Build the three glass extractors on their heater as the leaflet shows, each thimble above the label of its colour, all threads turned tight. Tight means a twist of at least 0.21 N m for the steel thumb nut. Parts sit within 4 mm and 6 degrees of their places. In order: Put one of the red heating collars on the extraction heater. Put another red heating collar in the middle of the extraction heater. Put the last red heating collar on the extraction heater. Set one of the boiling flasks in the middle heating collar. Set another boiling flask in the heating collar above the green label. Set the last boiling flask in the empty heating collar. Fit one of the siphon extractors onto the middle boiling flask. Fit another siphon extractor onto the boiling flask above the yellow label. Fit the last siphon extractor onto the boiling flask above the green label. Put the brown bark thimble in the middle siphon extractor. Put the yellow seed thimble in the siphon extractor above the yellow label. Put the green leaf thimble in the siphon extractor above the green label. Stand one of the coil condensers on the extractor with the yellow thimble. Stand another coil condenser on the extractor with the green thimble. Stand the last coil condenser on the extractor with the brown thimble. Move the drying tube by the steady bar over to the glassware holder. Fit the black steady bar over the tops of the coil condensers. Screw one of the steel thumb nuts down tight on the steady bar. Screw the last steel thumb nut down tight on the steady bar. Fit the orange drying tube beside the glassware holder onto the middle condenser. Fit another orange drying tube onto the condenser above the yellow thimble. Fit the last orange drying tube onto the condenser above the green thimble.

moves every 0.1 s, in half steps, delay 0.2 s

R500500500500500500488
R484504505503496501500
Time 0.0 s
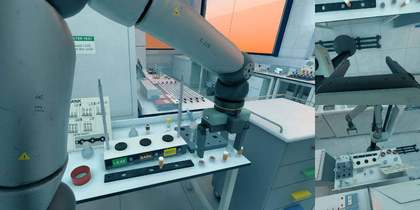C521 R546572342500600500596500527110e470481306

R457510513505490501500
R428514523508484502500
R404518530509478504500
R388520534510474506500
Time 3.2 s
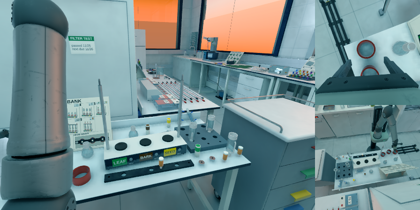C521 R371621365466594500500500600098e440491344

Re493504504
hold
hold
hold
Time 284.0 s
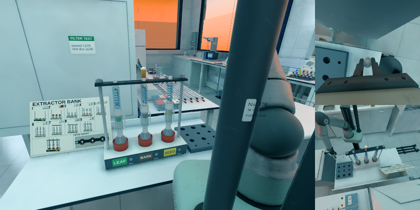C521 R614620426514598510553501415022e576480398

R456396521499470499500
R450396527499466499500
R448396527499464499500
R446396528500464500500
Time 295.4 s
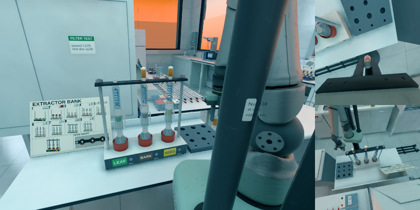C521 R565577411500600500600500503022e564454344

R418406500
R412412500
R407416500
R402420501
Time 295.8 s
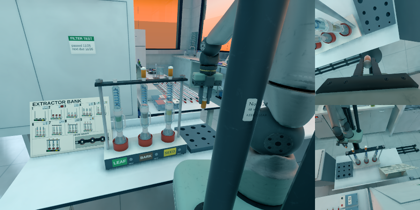C521 R550558411500600500600500503022e577453338

R398426503
R397430504
R394434504
R391438504
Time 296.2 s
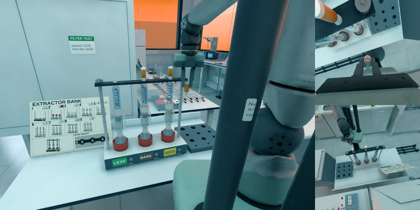C521 R527539411501600500600499503022e572453338

R390440506
R390444508500502503500
R387450508e409516514
R385458510500502500500
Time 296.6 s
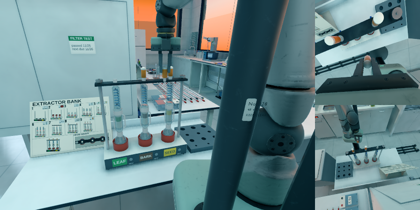C521 R503524412500600500600500503022e556455342

R381466511
R383482515
R385504518
R398524520
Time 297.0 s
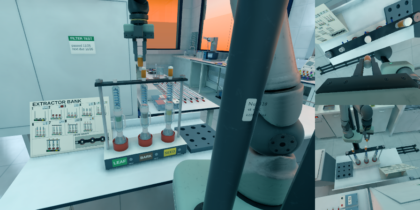C521 R481516414500600500600500501022e539459345

R421536517
R449536511
R473530507
R490520504
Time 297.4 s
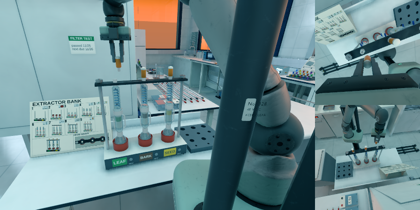C521 R459520417501600500600499502022e521469352

hold
R500502500
hold
hold
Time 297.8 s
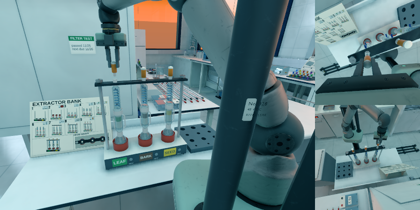C521 R455524418500600500600500502022e518471353

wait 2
R499504501
R499506501
R499508501
R500508500
R500508500
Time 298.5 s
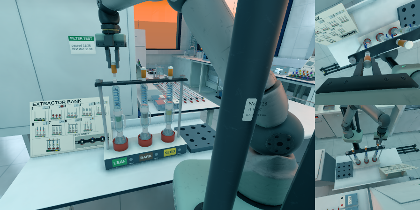C521 R455525418500600500600500502022e518471353

R500510500
R500510500
R500510500
R500510500
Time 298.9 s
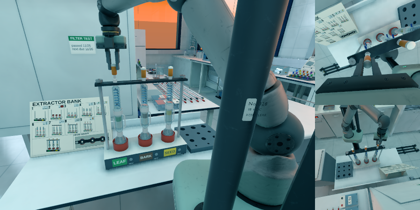C521 R455527418500600500600500502022e518471353

R500510500
R500510500
R500510500
R500510500
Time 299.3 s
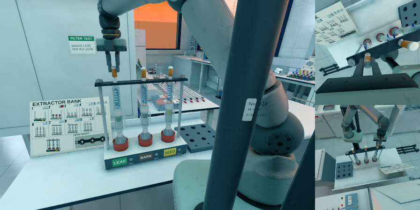C521 R455529418500600500600500502022e518471353

R500508500
R500504500
hold
hold
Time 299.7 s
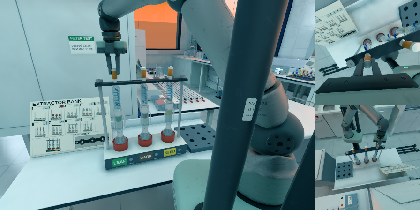C521 R455531418500600500600500502022e518471353

R500502500500500500523
hold
hold
hold
hold
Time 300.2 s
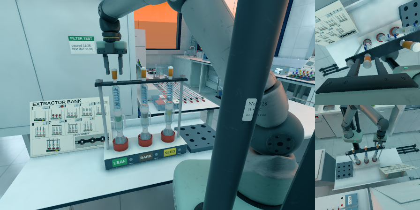C521 R455532418500600500600500502045e518471353

hold
R500470500
R500440497e500500500
R504426490e504498496
R506426477
R513434453
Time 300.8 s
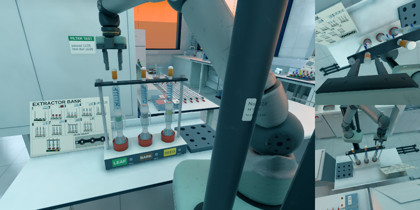C521 R455525418500600500600500501045e518471353

R518446434
R521454431
R518462439
R513474456
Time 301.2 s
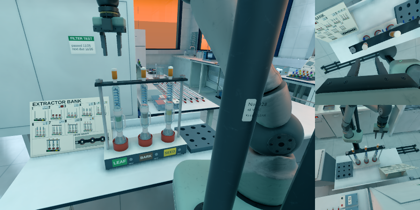C521 R458511408500600500600500502045e523467348

R507484473
R503494489
hold
R500500500
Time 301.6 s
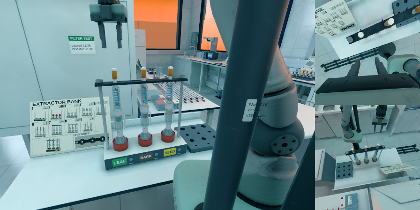C521 R461504398500600500600500501045e530463343

hold
hold
hold
hold
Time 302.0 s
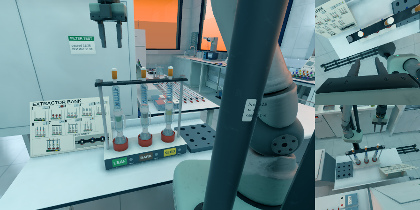C521 R461504398500600500600500502045e530462343

hold
hold
hold
hold
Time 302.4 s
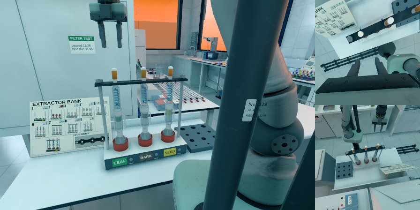C521 R461504398500600500600500502045e530462343

done
